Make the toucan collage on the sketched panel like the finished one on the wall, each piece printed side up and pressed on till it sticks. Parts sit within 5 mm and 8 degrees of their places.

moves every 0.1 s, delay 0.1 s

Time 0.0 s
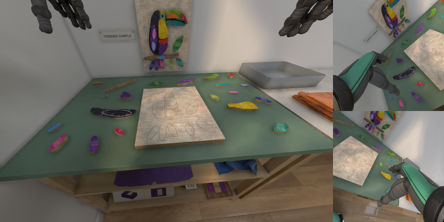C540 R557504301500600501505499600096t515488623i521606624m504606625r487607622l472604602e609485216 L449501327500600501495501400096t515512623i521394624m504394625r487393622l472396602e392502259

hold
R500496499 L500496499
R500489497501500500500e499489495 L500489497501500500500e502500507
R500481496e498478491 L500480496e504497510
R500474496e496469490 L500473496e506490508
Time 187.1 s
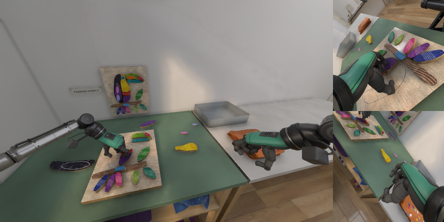C529 R571585316500600500440500580023t517521607i516573607m506543574r490541566l479539559e628538224 L442612344501600500400501505035t515488612i515419612m506456574r490460566l479461559e389559271

L501487494500502501500t501496496i501504497
L503483482500505500500t501496498i501503499
L504486470500509500500i500501499
L506492462500511500500i500503499m500500499r500500499l500500499
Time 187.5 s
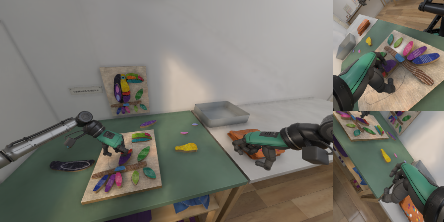C529 R571585316500600500440500580023t517521607i516573607m506543574r490541566l479539559e628538224 L442608340500600500400500508027t516482607i516424608m506456574r490460566l479461559e387558269

L506497462499510500500i500502500m500500501r500500501l500499500
L505498468499507500500t500501500i500501500r500500501
L503498479t500497500i500503500m500500499r500500499l500500499
Lt500501500i500500501m499500500r500500499l500501500
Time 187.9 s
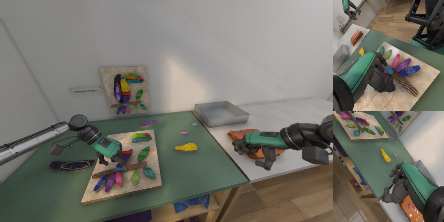C529 R571585316500600500440500580023t517521607i516573607m506543574r490541566l479539559e628538224 L444606326500600500402500521024t516480606i516426607m506457574r490460566l479461559e382556262

L500500498t500498500i500502500m500500499
L500500500t500500501i500501500m500500501r500500501
Lt499500500i500502499l501500500
L500506500t500499500i500499500
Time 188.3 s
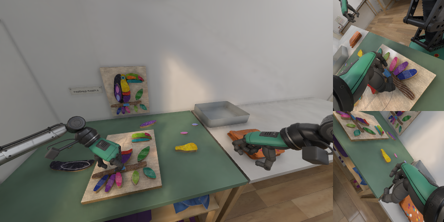C529 R571585316500600500440500580023t517521607i516573607m506543574r490541566l479539559e628538224 L444606323500600500402500522022t516479606i517428607m506456574r490460565l478462559e381555260

L500518500500501499500i500499500
L500522500
L500516500
L500508500
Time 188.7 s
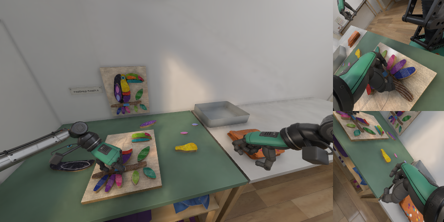C529 R571585316500600500440500580023t517521607i516573607m506543574r490541566l479539559e628538224 L445612323501600499403501522021t516478606i517428607m506456574r490460566l479461559e381557260

L500504499
L500503499
L500503499
L500503500i500500501
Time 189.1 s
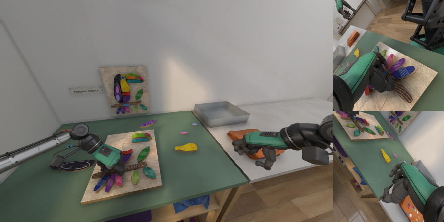C529 R571585316500600500440500580023t517521607i516573607m506543574r490541566l479539559e628538224 L445614323501600500403501522021t516478606i517428607m506456574r490460566l479461559e381558260

L499503500
Le499497500
Li499499502
Li499499503
hold
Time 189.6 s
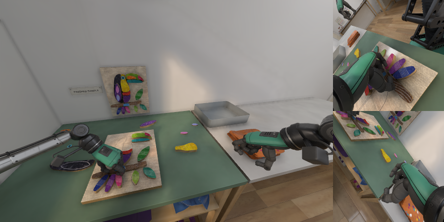C529 R571585316500600500440500580023t517521607i516573607m506543574r490541566l479539559e628538224 L445614324501600500403501522020t516478606i517429606m506456574r490460566l479461559e381557260

Li499498503
L499505500
hold
hold
Li499497503
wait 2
L499497500t499506500i498490503
L496490500500499501500t499510505i498484507
L486487503501494501500i497483507
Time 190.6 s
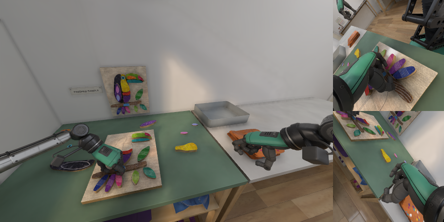C529 R571584316500600500440500580023t517521607i516573607m506543574r490541566l479539559e628538224 L445614324501600500403501522020t516478606i517429607m506456574r490460566l479461559e381557261

L474487506502487500500i499496503
L466490507504475500500i501504499
L463495508505465501500i501506498
L462497508506460502500
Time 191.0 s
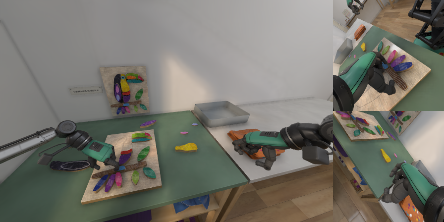C529 R571584316500600500440500580023t517521607i516573607m506543574r490541566l479539559e628538224 L436608326501600502400501503037t515488611i514415614m506456574r490460566l479461559e377552253

L463498508506459502500
L463499508506459503500
L463500508505459503500
L463500509504459504500
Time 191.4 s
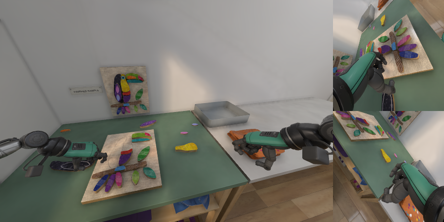C529 R571584316500600500440500580023t517521607i516573607m506543574r490541566l479539559e628538224 L422608329496600508411500454035t515488611i515418613m506456574r490460566l479461559e372542238

L463501509504459505500
L464501510503459506500
L464502511502459506500
L463502511502462507500
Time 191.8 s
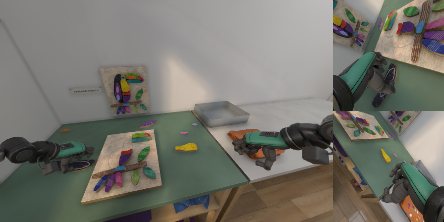C529 R571584316500600500440500580023t517521607i516573607m506543574r490541566l479539559e628538224 L406608333485599508452500412035t515488611i515418613m506456574r490460566l479461559e371538233

L463503511501467506500
L467505509500479504500
L474507507500491502500
L485505503
